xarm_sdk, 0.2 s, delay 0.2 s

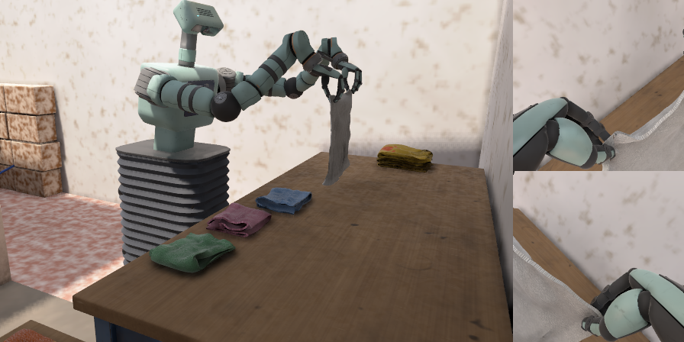R 654 -67 1115, 12 12 -99, 99 8 13, 2, tips 13 29 105, 17 44 105, 3 43 105. L 655 143 1133, 11 -34 -93, -98 15 -17, 3, tips 13 -30 105, 18 -48 105, 3 -44 106. Base. Camera 1004 -1350 1214, -42 87 -25, 90 44 1
right.set_servo_cartesian([653.7, -66.7, 1114.8, 172.4, -6.3, 95.5])
right.set_gripper_position(17)
right.move_thumb(13.0, 29.5, 104.7)
right.move_index(17.2, 44.3, 105.5)
right.move_middle(2.9, 43.0, 104.8)
left.set_servo_cartesian([654.6, 143.0, 1133.3, -169.9, -18.7, -101.8])
left.set_gripper_position(32)
left.move_thumb(12.8, -30.2, 104.9)
left.move_index(17.8, -47.6, 105.3)
left.move_middle(3.3, -44.1, 106.2)
base.move(0.0, 0.0, 0.0)

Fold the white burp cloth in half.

right.set_servo_cartesian([657.9, -69.8, 1119.3, 171.9, -3.0, 99.0])
right.set_gripper_position(0)
right.move_thumb(12.8, 30.8, 104.4)
right.move_index(17.1, 43.1, 105.1)
left.set_servo_cartesian([655.9, 145.4, 1120.7, -171.4, -19.7, -102.2])
left.set_gripper_position(0)
left.move_thumb(13.0, -33.3, 104.0)
left.move_index(17.7, -46.3, 104.8)
left.move_middle(3.6, -42.6, 105.1)
base.move(0.0, 0.3, 0.0)
